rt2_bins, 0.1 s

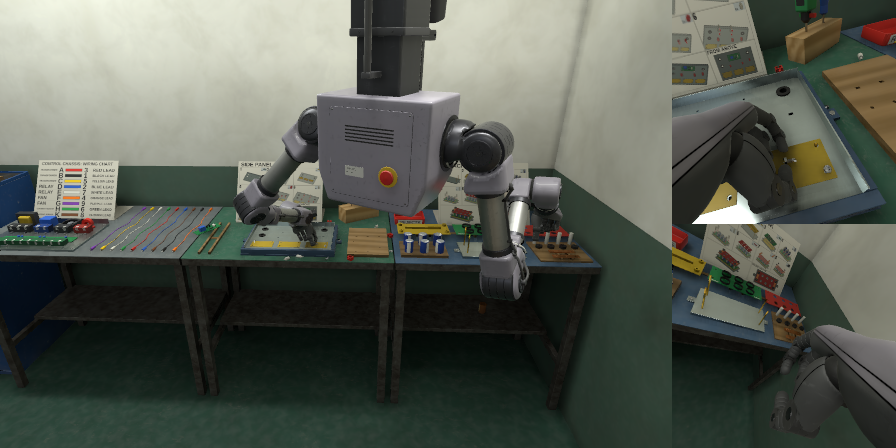R 461 -310 1007, 0 0 -100, 100 0 0, 11, tips 15 28 108, 22 65 109, 5 43 74, -11 40 66, -27 38 59. L 373 507 806, 15 -38 -91, -80 -59 12, 7, tips 15 -31 108, 22 -62 109, 5 -44 74, -11 -40 66, -27 -38 59. Base. Camera -905 -463 1599, 76 51 -40, 56 -83 -1

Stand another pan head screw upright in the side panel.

0 128 128 128 128 128 128 227 128 128 128 128 128 128 128 128 128 128 128 128 128 128 128 128 128 127 128 128 128 236 128 128 128 128 128 128 128 128 128 128 128 128 128 128 128 128 128 128
